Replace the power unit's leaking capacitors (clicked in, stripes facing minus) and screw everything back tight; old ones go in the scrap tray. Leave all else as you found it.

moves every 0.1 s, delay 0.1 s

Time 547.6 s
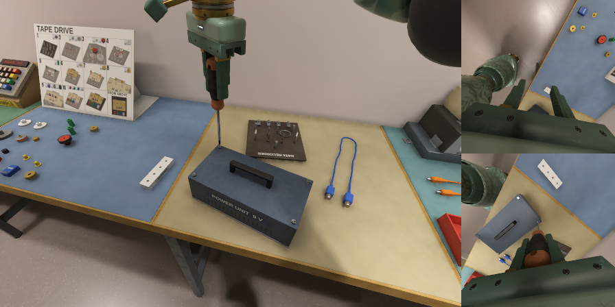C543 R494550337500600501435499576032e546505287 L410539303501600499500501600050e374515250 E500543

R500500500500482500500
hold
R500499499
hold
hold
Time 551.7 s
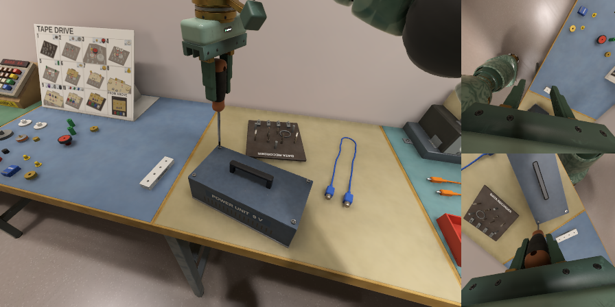C543 R495551337500600501441500419032e548508289 L410539303501600499500501600050e374516250 E500543

R500499501500451499500
R500499500501446499500
R500499500501445499500
R500499500501444500500
R499499500501444500500
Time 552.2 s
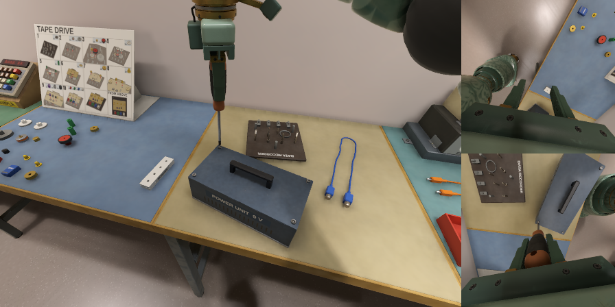C543 R495551338500600500521500402032e547508288 L410539303501600499500501600050e374516250 E500543

R499499500501444500500
R499499500501444499500
R499499500501444499500
R499499499501444500500
R500499499500444500500
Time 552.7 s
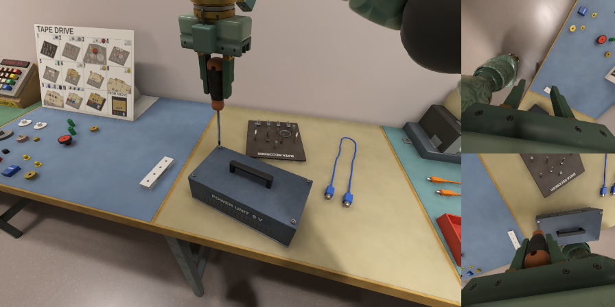C543 R494551338500600501594500466032e546507288 L410539303501600499500501600050e374516250 E500543

R500499499500444499500
R499499499501444499500
R499499499501444500500
R500499499501444500500
R501499499501444500500
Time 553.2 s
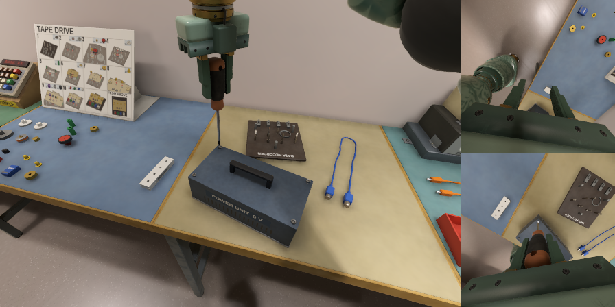C543 R494551338500600501578500562032e545507287 L410539303501600499500501600050e374516250 E500543

R500499498500444500500
R500499498500445499500
R500499498501445499500
R500499498501444500500
R501499499500444500500
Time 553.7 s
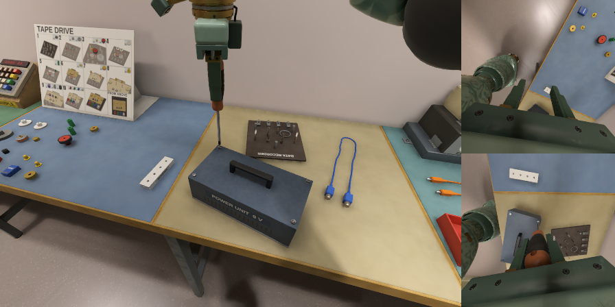C543 R494551338500600501490499599032e546506287 L410539303501600499500501600050e374516250 E500543

R501499499500446500500
R501500499501455499500
R501500499501467499500
R501499499500482500500
hold
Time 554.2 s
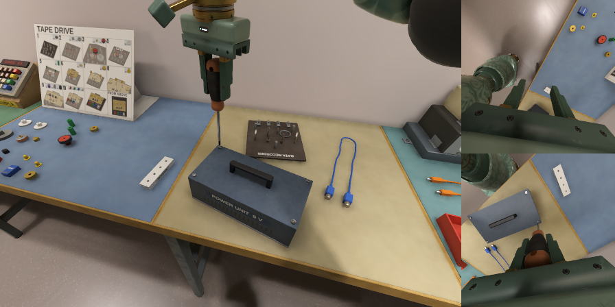C543 R494551337500600501418500558032e546506287 L410539303501600499500501600050e374516250 E500543

R500499499500499500500
hold
hold
R500501500
R500503500
